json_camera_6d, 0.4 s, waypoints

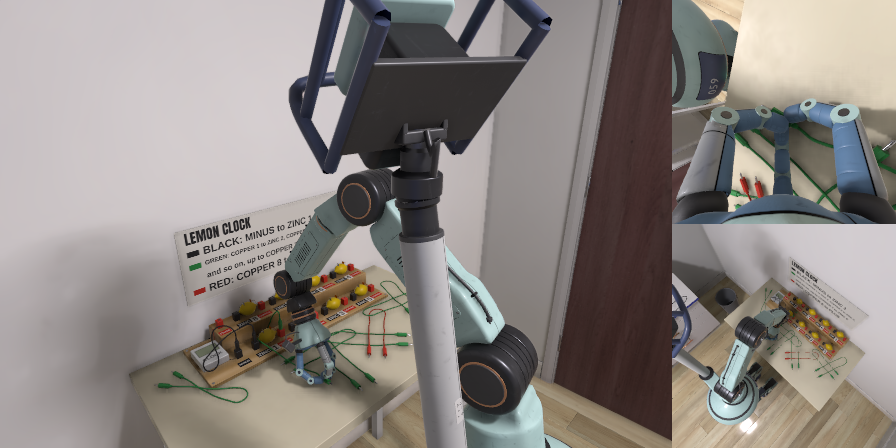R -25 380 956, 33 93 -14, -44 28 85, 2, tips 0 -4 125, 11 2 133, -11 3 133. Base. Camera 697, -4 -94 -34
{"arm": {"position": [-0.025, 0.380, 0.956], "rotation": [-0.835, 0.220, -0.504, -0.440, 0.283, 0.852], "gripper": 0.002, "thumb": [0.000, -0.004, 0.125], "index": [0.011, 0.002, 0.133], "middle": [-0.011, 0.003, 0.133]}, "base": [0.000, 0.000, 0.000]}

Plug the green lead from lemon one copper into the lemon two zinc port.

{"arm": {"position": [-0.025, 0.385, 0.957], "rotation": [-0.835, 0.221, -0.504, -0.440, 0.282, 0.853], "gripper": 0.000, "thumb": [0.000, -0.004, 0.127], "index": [-0.003, -0.002, 0.122], "middle": [0.004, -0.002, 0.122]}, "base": [0.000, 0.000, 0.000]}
